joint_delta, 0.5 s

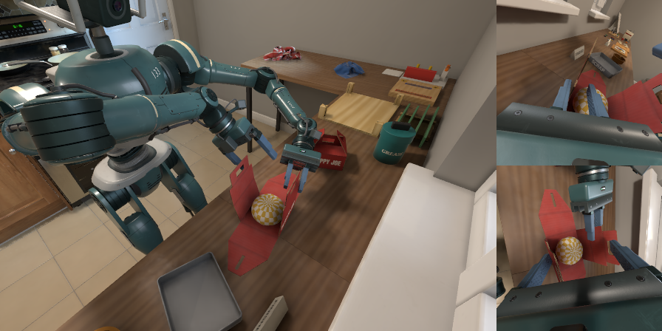R joints 112 8 -105 114 -117 69 18, 429 80 170, 60 23 -77, 78 6 62, 110. L joints 67 50 -82 87 -30 39 -76, 538 102 105, 22 -92 -32, -95 -27 14, 30. Torso joints 398. Base. Camera 679 -354 583, -41 64 -65, 85 53 -2

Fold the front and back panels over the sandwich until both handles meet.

R479539481458489410434500 L456535530570451450367493 T499 B500500500
